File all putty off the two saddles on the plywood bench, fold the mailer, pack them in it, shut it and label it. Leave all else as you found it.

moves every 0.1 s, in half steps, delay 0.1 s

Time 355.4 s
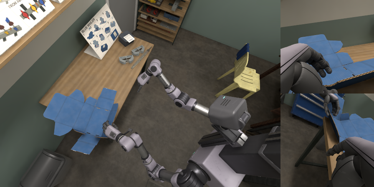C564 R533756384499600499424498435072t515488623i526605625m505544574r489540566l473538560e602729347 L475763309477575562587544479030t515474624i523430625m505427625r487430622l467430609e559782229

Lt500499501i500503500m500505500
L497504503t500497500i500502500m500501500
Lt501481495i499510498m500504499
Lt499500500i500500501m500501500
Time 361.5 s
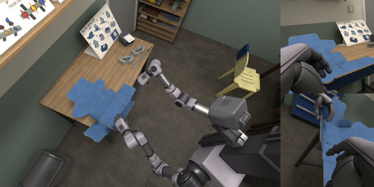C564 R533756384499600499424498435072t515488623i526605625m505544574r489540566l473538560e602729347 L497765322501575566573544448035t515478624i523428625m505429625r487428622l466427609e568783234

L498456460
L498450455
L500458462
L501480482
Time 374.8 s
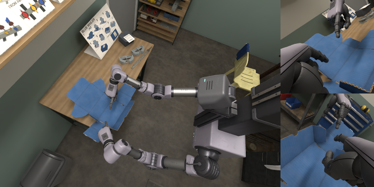C564 R478746354500600498468498405000t533578596i530643597m505540564r489538559l473535556e556719356 L473747294492595530545530416071t515512623i526395625m505456574r489460566l473463559e550755248

L485504548487532506500
L487508552487532506500
L491510555487532506500
L493512559489532505500
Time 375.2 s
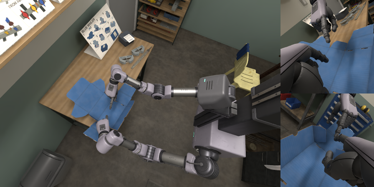C564 R478746354500600498468498405000t533578596i530643597m505540564r489538559l473535556e556719356 L469748305494598521521522405071t515512623i526395625m505456574r489460566l473463559e543747260

L495518558489532505500
L497524559487534506500
L501532560487534506500
L505538559487532506500
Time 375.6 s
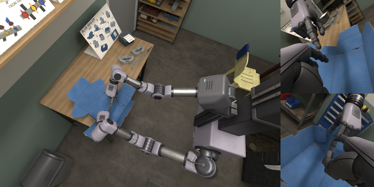C564 R478746354500600498468498405000t533578596i530643597m505540564r489538559l473535556e556719356 L468752317495599514495513401071t515512623i526395625m505456574r489460566l473463559e539736271

L512544559489532505500
Ri501507494 L515548558489530505500i500495498
Ri501510492 L515550542491518505500
Ri502514489 L509548524i500495498
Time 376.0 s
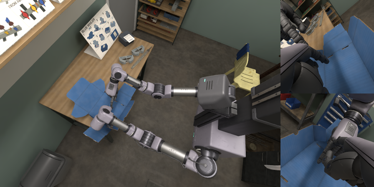C564 R479746356500600498467498405000t533578596i528626611m505540564r489538559l473535556e557719357 L469763327494600507471505405070t515512623i526398625m505456574r489460566l473463559e537727278

Ri502514489 L503550511495500504500
Ri501506494 L499550498i500501501
L499534498
L500522500
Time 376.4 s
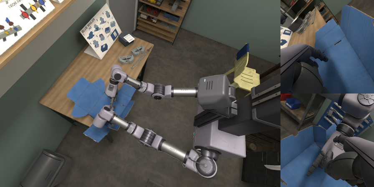C564 R478746354500600498468498405000t533578596i530641599m505540564r489538559l473535556e556719356 L470774330493600506468503405072t515512623i526393624m505456574r489460566l473463559e538727280

L500518500
L500516500
L501516498
Lt499498501
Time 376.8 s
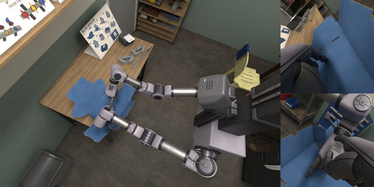C564 R478746354500600498468498405000t533578596i530643597m505540564r489538559l473535556e556719356 L470776331492600505468502405073t516514622i526395624m505456574r489460566l473463559e538727280

Lt499497501
Li500501500
R502500501499502498500 Lt499497501
R505498509493510492500
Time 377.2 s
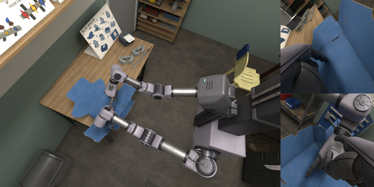C564 R478746354500600498467498405000t533578596i530643597m505540564r489538559l473535556e556719356 L470776331492600505468502405073t516514623i526394624m505456574r489460566l473463559e538727280

R508494519485520484500 Li500502501
R509494522482524480500 Lt499496501
R509494522481524479500 Lt498496501i500503501
R510496520481524479500
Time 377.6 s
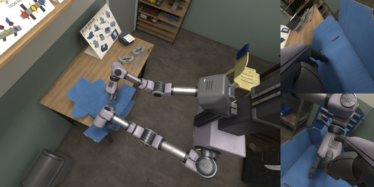C564 R480745357511598486453493412000t533578596i530643597m505540564r489538559l473535556e557718361 L470776331492600505468502405073t516514623i526394624m505456574r489460566l473463559e538727280

R511496522483524478500
R512498519480522477500 Lt498495501
R512496517481522479500 Li500503501
R512498519481522479500 Lt498494502
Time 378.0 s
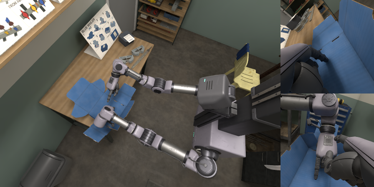C564 R483744361524592470437491423000t533578596i530643597m505540564r489538559l473535556e558717367 L470776331492600505468502405073t515514622i526394624m505456574r489460566l473463559e538728280

R512500517480520477500 Li500504501
R512498517480520475500
R511498515482520476500
R512500517482520476500 Lt498494501i499505501
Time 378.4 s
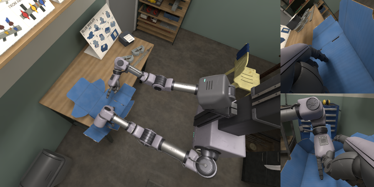C564 R485743364533581452424493435000t533578596i530643597m505540564r489538559l473535556e559717373 L470776331492600505468502405073t515513623i526394624m505456574r489460566l473463559e538728280

R511500515480520477500 Lt498493502i499506502
R510500518480520475500 Li499508503
R511502515480518475500 Li499510503
R512502517480518475500 Li499511503
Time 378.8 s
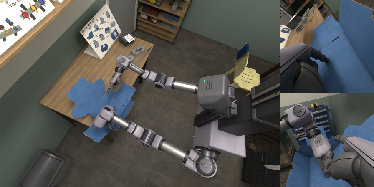C564 R488742367539566436415500448000t533578596i530643597m505540564r489538559l473535556e562718378 L470776331492600505468502405072t515513623i526395625m505456574r489460566l473463559e538728280

R512504517480516475500
R510504518480516475500 L501516496t499492502i499510502
R509502516482518474500 Li499511502
R509504516481518472500
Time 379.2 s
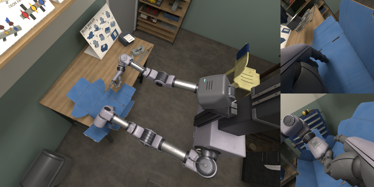C564 R490742370541548422410510458000t533578596i530643597m505540564r489538559l473535556e564719382 L470776331492600505468502405072t515514622i526396625m505456574r489460566l473463559e538728280

R509506516479516473500 Lt498491502i499512503
R508506519480516475500 Li499513503
R508506519479516473500 Lt498490502
R508506519481516472500
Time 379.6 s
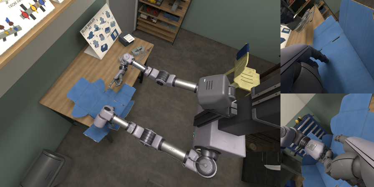C564 R492742374538527411408523468000t533578596i530643597m505540564r489538559l473535556e567722386 L470776331492600505468502405072t515514622i526397625m505456574r489460566l473463559e538727280

R508508519481514472500
R507510517480514475500 Lt498492502
R506510519479516473500 Lt498494501
R506510519481514472500
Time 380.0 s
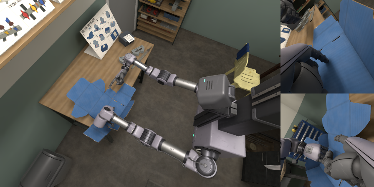C564 R493743378531505405411537473000t533578596i530643597m505540564r489538559l473535556e570724389 L470776331492600505468502405071t515513622i526397625m505456574r489460566l473463559e538727280

R506510519481514472500
R506512519481514472500
R506514519481514472500
R503514518483514472500 Lt497495501
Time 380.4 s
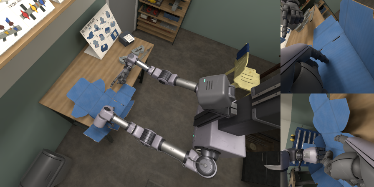C564 R493745382519486403418552476000t533578596i530643597m505540564r489538559l473535556e574727392 L470776331492600505468502405070t515512623i526398625m505456574r489460566l473463559e538727280

R503514518483514472500
R503514518483514470500
R501514518483514472500
R501516516483516472500
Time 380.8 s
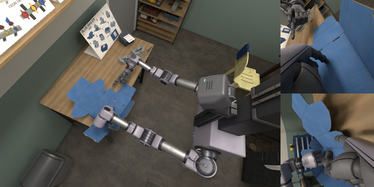C564 R493747386504470405429566476000t533578596i530643597m505540564r489538559l473535556e578732394 L470776331492600505468503405070t515513622i526398625m505456574r489460566l473463559e538727280

R499514517483516472500
R498514513485516471500
R493510512487516471500
R493506511487518471500
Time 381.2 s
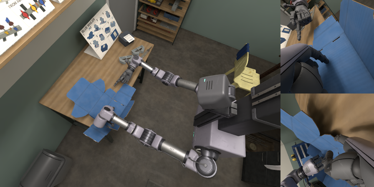C564 R491749390484460409442578476000t533578596i530643597m505540564r489538559l473535556e583737395 L470776331492600505468503405070t515513622i526398625m505456574r489460566l473463559e538727280

R489502505487518472500
R478510482493512483500
R466520458
R462524449
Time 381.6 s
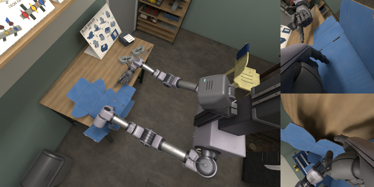C564 R486751388469458415452585476000t533578596i530643597m505540564r489538559l473535556e586742393 L470776331492600506468503405070t514513622i525399625m505456574r489460566l473463559e538727280

R465524454 Lt498495501
R481516470
R495504489
Lt499495501
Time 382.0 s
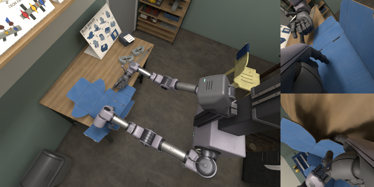C564 R480755380469458415452584475000t533578596i530643597m505540564r489538559l473535556e580741387 L470776331492600505468503405070t515513622i526399625m505456574r489460566l473463559e538727280

hold
R502502499
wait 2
R504502499
hold
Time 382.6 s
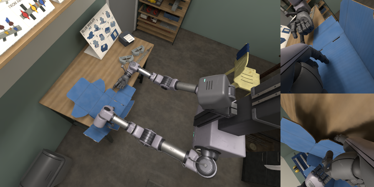C564 R481755380469458415452584476000t533578596i530643597m505540564r489538559l473535556e581741387 L470776331492600505468503405070t515512622i526399625m505456574r489460566l473463559e538727280

hold
hold
hold
R521486494
R539472484
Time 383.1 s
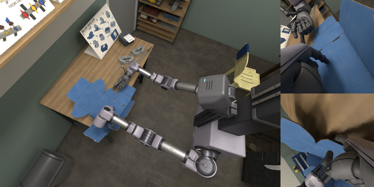C564 R481755380469458415452584476000t533578596i530643597m505540564r489538559l473535556e581742387 L470776331492600505468503405070t515512622i526399625m505456574r489460566l473463559e538727280

R542470473
R533468463i500499502
R519470452i500497503
R507474446i499495505
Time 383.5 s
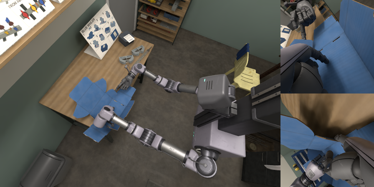C564 R489748374468459415452585477000t533578596i531645595m505540564r489538559l473535556e592752386 L470776331492600505468503405069t515512623i525399625m505456574r489460566l473463559e538727280

R491480444499498502500i500497503
R481490445i500496504
R472502450
R468514455i500497503
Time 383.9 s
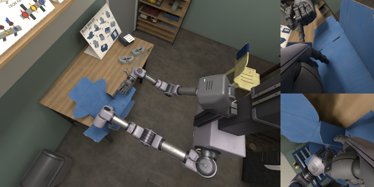C564 R486744362469458414452584476000t533578596i530642598m505540564r489538559l473535556e591756379 L470776331492600505468503405069t515512623i525399625m505456574r489460566l473463559e538727280

R462528465i500500501
R468530478i500502499
R500504500i500504496
R533476519i501506492
